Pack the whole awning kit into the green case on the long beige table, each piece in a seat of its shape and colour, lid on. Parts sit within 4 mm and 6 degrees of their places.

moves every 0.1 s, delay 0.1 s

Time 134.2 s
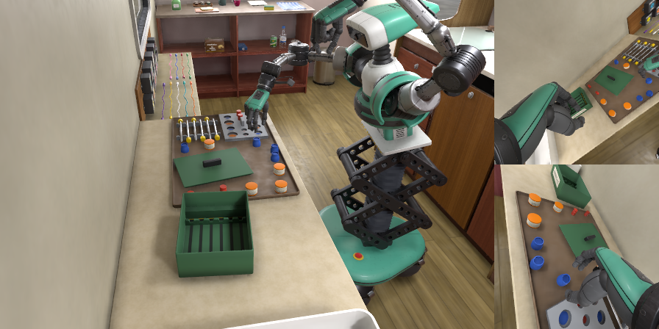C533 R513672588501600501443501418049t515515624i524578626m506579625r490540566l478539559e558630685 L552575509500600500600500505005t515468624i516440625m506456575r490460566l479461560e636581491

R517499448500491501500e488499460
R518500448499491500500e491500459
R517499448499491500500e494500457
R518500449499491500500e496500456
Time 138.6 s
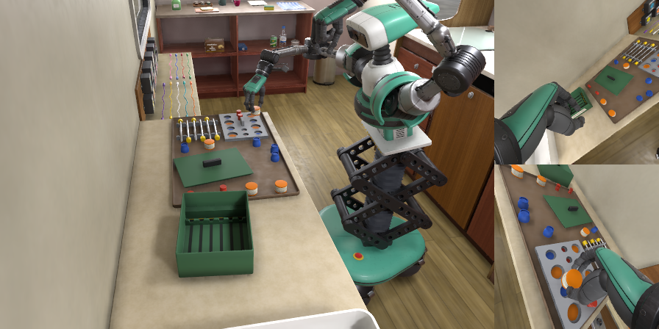C533 R509672636500600500431500427034t515521624i524570625m506571625r490542556l478541551e581632714 L552575509500600500600500505005t515468624i516440625m506456575r490460566l479461560e636582491

R490515545500506500500
R494519530500504500500
R497519515501502500500
R499512504
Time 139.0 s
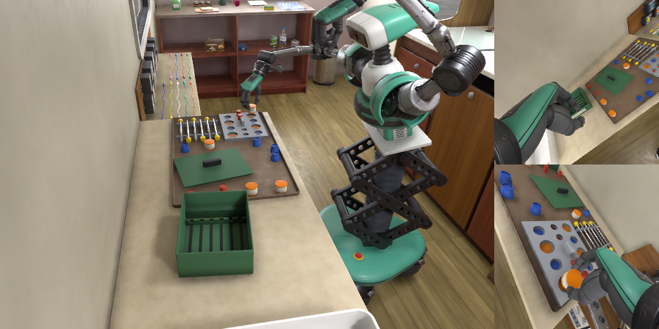C533 R506679652500600500426500432034t515521624i524570625m506571625r490542556l478541551e589633720 L552575509500600500600500505005t515468624i516440625m506456575r490460566l479461560e636582491

R500504500
hold
hold
R500501499
R499503499
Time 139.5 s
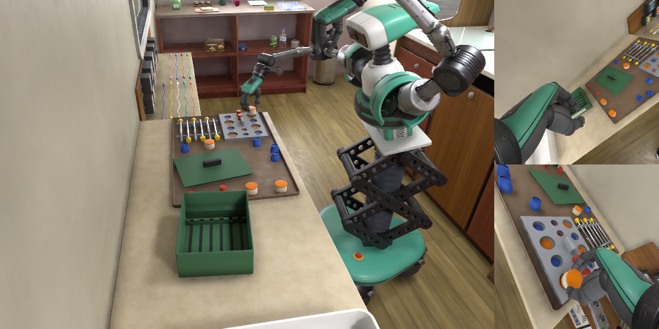C533 R505681653500600501426501433034t515521624i524570625m506571625r490542556l478541551e589634720 L552575509500600500600500505005t515468624i516440625m506456575r490460566l479461560e636582491

R499505499
R500506500t501511498i500494499m500495499r500501500
R500507500t500504500i500498500m500498500r500501500
R500506500t500499500i500501500m500501500r500499500
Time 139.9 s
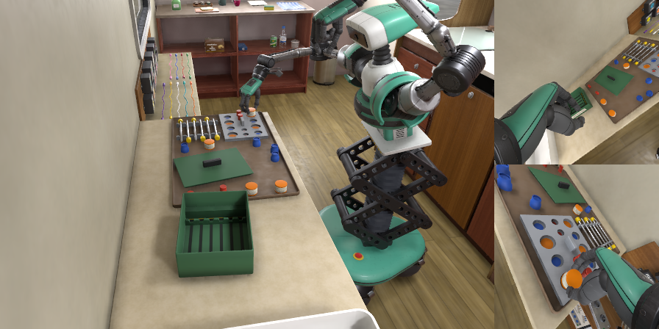C533 R505683652500600501426501433035t515521624i524570625m506571625r490542556l478541551e589635720 L552575509500600500600500505005t515468624i516440625m506456575r490460566l479461560e636582491

R501504500t500499500i499501500r500499500
R501502500t500499500i500502500m500502500
R500501500t500498500i500503500m500502500
Rt500495500i500506500m500506500r500500501l500499501
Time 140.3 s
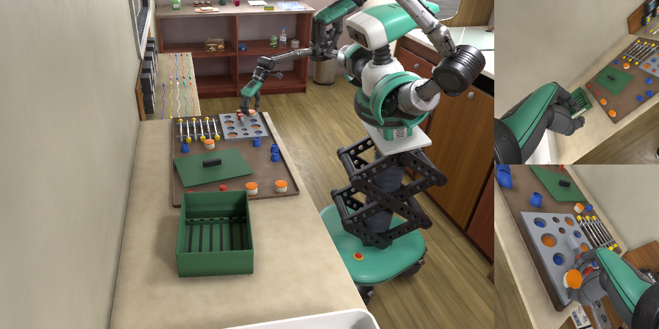C533 R505685652500600501426501433038t515519624i524572625m506573625r490542556l478541551e589635720 L552575509500600500600500505005t515468624i516440625m506456575r490460566l479461560e636582491

Rt500496500r500498503l500499503
Ri500504500r500499506
R501498499l501499506
R502490495499501500500r500500503
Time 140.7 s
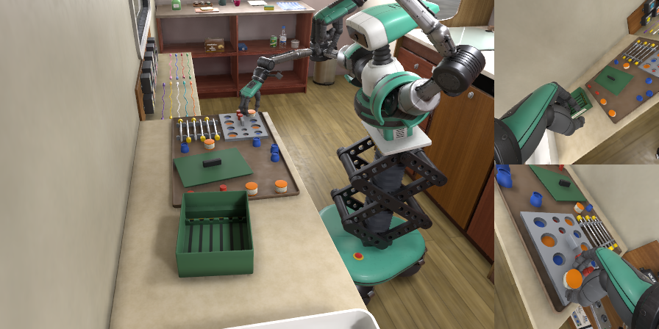C533 R505685652500600501426501433048t514515625i524578625m506578625r490540560l478540553e589635720 L552575509500600500600500505005t515468624i516440625m506456575r490460566l479461560e636582491

R504482487499503500500t501504500i500497500m500497500r500500505l501499505e496492498
R508482471500506500500t501503500i500499500m500499500
R513487456501508500500t501508499i500497499m500497499r500500501l500500501
R515493448500510500500t500501500i500499500m501500500r500500501
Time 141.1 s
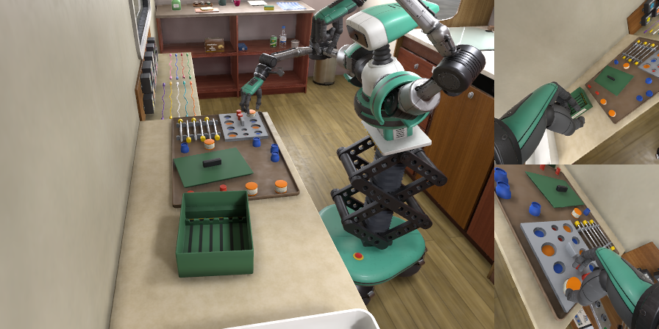C533 R507679646500600500423500436045t515517625i524577625m506577625r490540566l479539559e587633719 L552575509500600500600500505005t515468624i516440625m506456575r490460566l479461560e637581491

R515497447500510500500t500504500i500497500m500497500r500500499
R516500447500510500500t499500500i500499500m500499500r500500501e470499475
R516500447500511500500t500503500i500499500m500499500e468498470
R516500447500511500500t500499500i500499500m500499500e467499465
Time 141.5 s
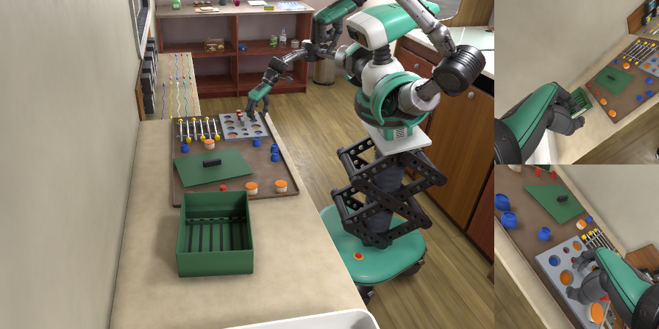C533 R513678623500600501414500448038t515521624i524575625m506575625r490540565l479539559e576633710 L552575509500600500600500505005t515468624i516440625m506456575r490460566l479461560e636581491

R515500447500510500500e468500460
R515500447500510500500e469500455
R515500447499511500500e472500450
R516501447500511500500e475500446
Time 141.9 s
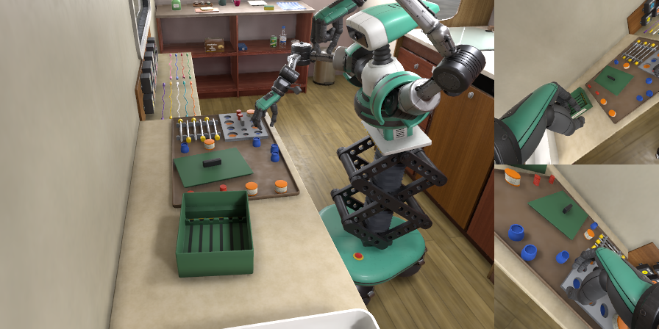C533 R520678600500600501407500462038t515520624i524574625m506574625r490540566l479539559e562633693 L552575509500600500600500505005t515468624i516440625m506456575r490460566l479461560e636581491

R515501449500510500500e481499446
R512503460500507500500
R509503472500505500500
R505503486
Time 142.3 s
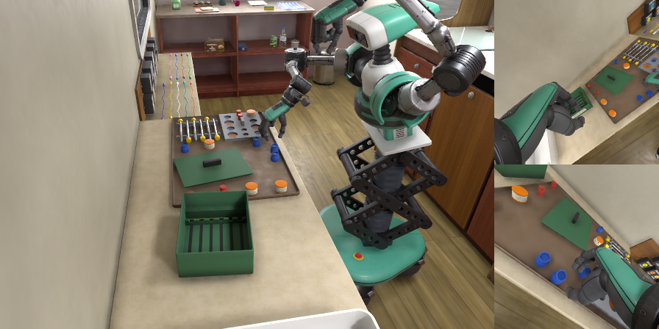C533 R526679579500600501403500476038t515520624i524574625m506574625r490540566l479539559e554633671 L552575509500600500600500505005t515468624i516440625m506456575r490460566l479461560e637581491

R501501496499501500500
hold
hold
R500506500
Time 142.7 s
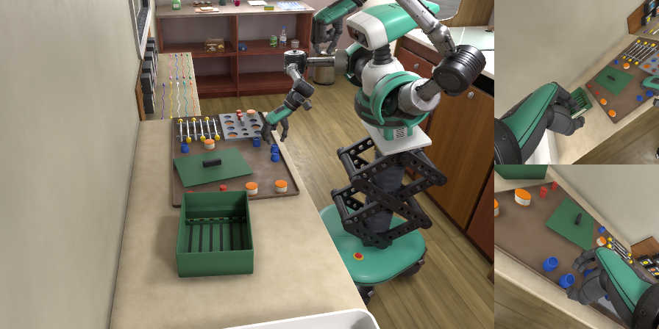C533 R527680575500600500402500479038t515520624i524574625m506574625r490540566l479539559e553633666 L552575509500600500600500505005t515468624i516440625m506456575r490460566l479461560e637581491

R499512500t500502500i500498500m500498500
R499513500t500504500i500496500m500496500
R500511500t500504500i500496500m500496500
R500507500t500504500i500496500m500496500
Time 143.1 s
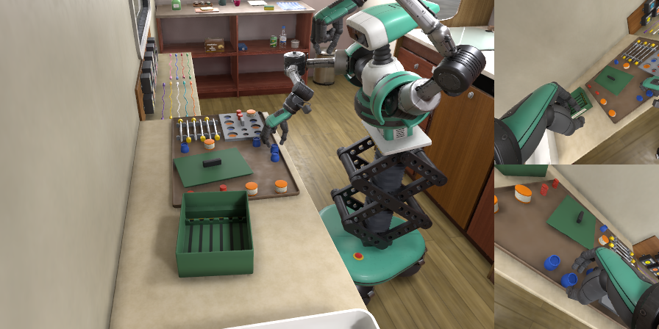C533 R527683575500600500402500479035t515522624i524572625m506572625r490540566l479539559e553635667 L552575509500600500600500505005t515468624i516440625m506456575r490460566l479461560e637581491

R500504500t500504500i500496500m500496500
Rt500504500i500496500m500496500
Rt500504500i500496500m500496500
Rt500504500i500496500m500496500
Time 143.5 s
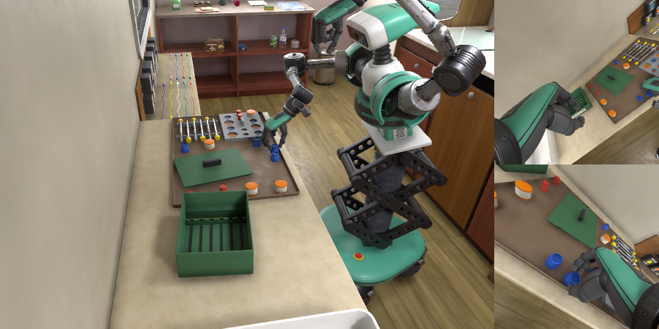C533 R527686575500600500402500479025t515527624i524566625m506567625r490540566l479539559e553637666 L552575509500600500600500505005t515468624i516440625m506456575r490460566l479461560e637581491

Rt499500500i500496500m500496500
R500498500t500502500i500499500m500499500
R500489501t500508498i499498499m500498499r500500498l500500499
R499477503500499500500t501515496i499496499m500496498r500500497l501500497e499487503
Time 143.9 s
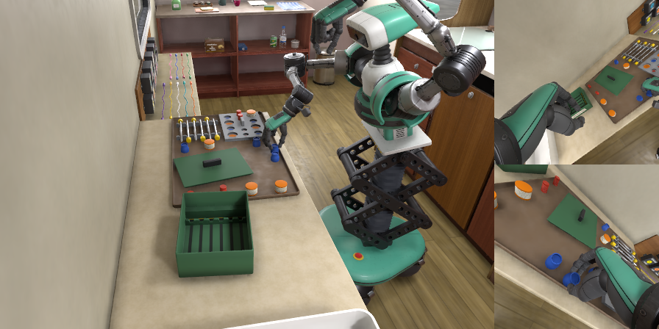C533 R527686575500600500402500479022t515527625i524563625m506564625r490540566l479539559e553637666 L552575509500600500600500505005t515468624i516440625m506456575r490460566l479461560e637581491

R496465511500497500500t501515495i499494498m500494497e501481513
R492460522500494500500t501514496i499493498m500492497r500500497l501501497
R486467534500490500500i499492498r500500497
R482481544500487500500r500500497l500500498
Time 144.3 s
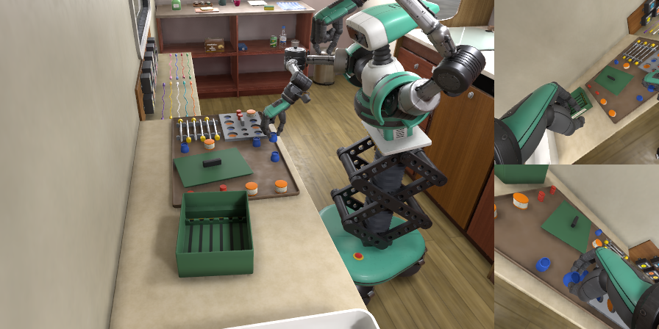C533 R525672580500600500403500474019t515530624i524564625m506564625r490540563l479539556e554630672 L552575509500600500600500505005t515468624i516440625m506456575r490460566l479461560e637581491

R480493549500486500500r500500497l500500498
R480504549500486500500e523505547
R482517544500488500500r500501497l500501498e523508539
R486527536500490500500
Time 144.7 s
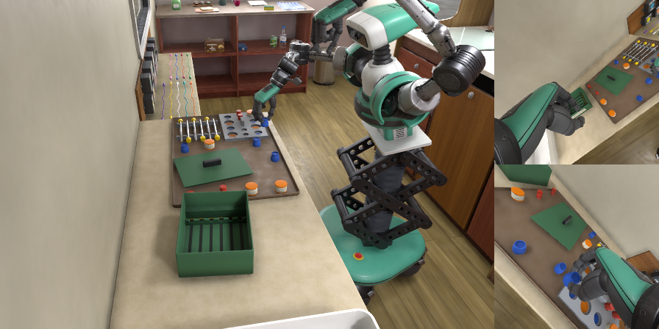C533 R517668600500600500411500455019t515530624i524563625m507564625r491540559l479540553e562631693 L552575509500600500600500505005t515468624i516440625m506456575r490460566l479461560e636582491

R492529521500494500500
R497524509t502514496r499501499l500501499
R499513502
hold
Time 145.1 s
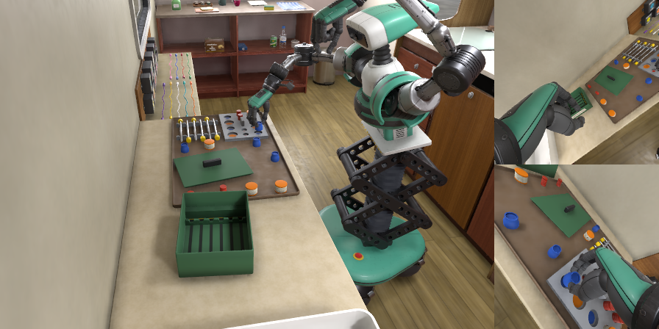C533 R513679610500600500415500447019t515530624i524563625m507564625r491541557l479541552e568636701 L552575509500600500600500505005t515468624i516440625m506456575r490460566l479461560e636582491

Rr500501499
hold
hold
R498501501
R497502501
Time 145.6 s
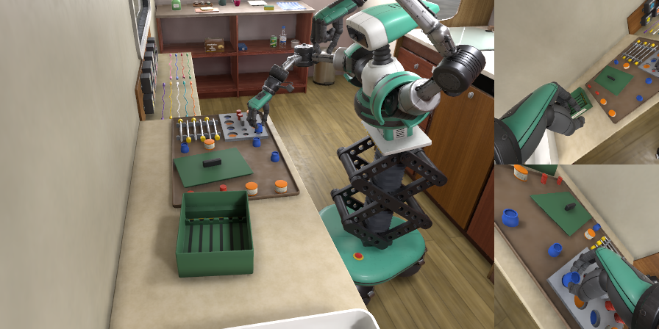C533 R512681610500600500415500447019t516530624i524563625m507564625r490542556l478542551e568636701 L552575509500600500600500505005t515468624i516440625m506456575r490460566l479461560e636581491

R498502501
R500502500
R501504500
R501506500t501510497i499495498m499495498
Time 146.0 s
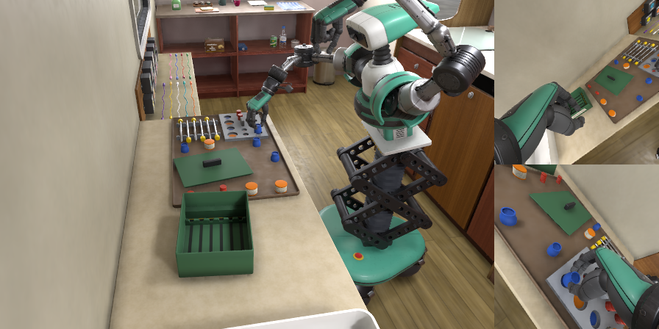C533 R512682611500600500415500447019t516530624i524563625m507564625r490542556l478541551e568637701 L552575509500600500600500505005t515468624i516440625m506456575r490460566l479461560e636581491

R500506500t500504499i500498499m500498499
R500506500t500499500i500501500m500501500
R500504500t500499500i500501500
R500502500t500499500i500502500m500502500
